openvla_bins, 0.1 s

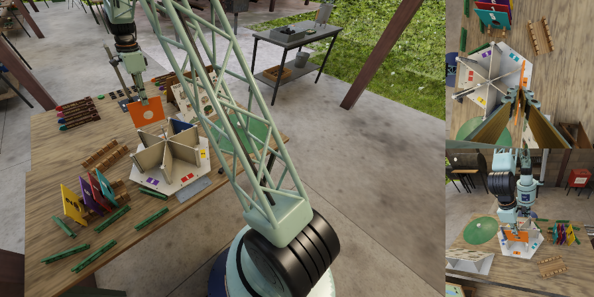R -410 -249 894, -4 70 71, -59 -59 55, 4. Base. Camera 848, 0 -67 -74

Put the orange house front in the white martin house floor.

129 127 132 128 127 127 0 128 128 128
